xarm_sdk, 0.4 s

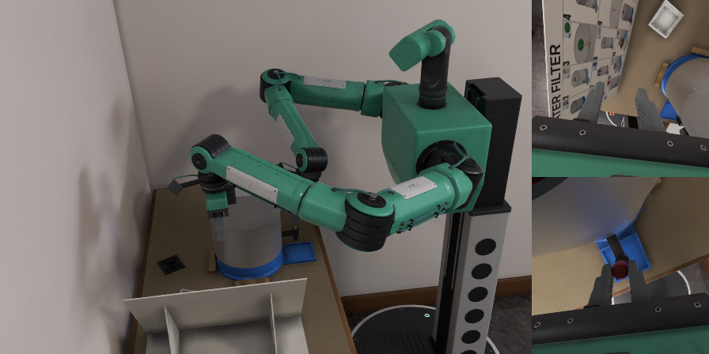R 447 2 164, 25 -7 -97, -25 -97 0, 21. L 663 301 359, 0 0 -100, 5 -100 0, 42. Base. Camera 596 1415 1150, -4 -86 -51, -99 8 -6
right.set_servo_cartesian([447.3, 2.5, 164.3, -180.0, -14.9, -14.8])
right.set_gripper_position(159)
left.set_servo_cartesian([662.7, 301.3, 358.7, 179.9, -0.2, 3.1])
left.set_gripper_position(324)
base.move(0.0, 0.0, 0.0)

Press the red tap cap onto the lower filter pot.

right.set_servo_cartesian([449.1, 1.8, 164.6, -180.0, -14.9, -14.8])
right.set_gripper_position(0)
left.set_servo_cartesian([662.9, 301.1, 358.5, 179.9, -0.2, 3.1])
